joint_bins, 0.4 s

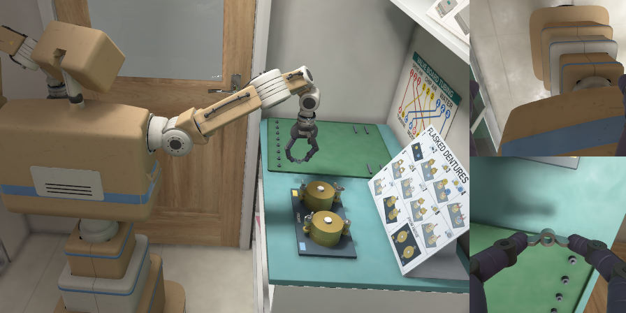R joints -2 123 -24 80 -67 38 -18, 235 -669 99, 1 0 -100, -17 99 0, 34, tips 0 -26 146, 0 25 146. L joints 139 19 -80 140 -65 46 -44, 185 129 172, 0 0 -100, 0 -100 0, 126, tips 0 75 146, 0 -74 147. Torso joints 433. Base. Camera -926 -483 895, 82 3 -57, 7 -100 4

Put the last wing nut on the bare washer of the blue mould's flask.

164 147 58 115 136 155 29 40 128 128 128 128 128 128 128 128 128 128 128 128 127 255 128 128 128 128 128 128 128 128 128 128
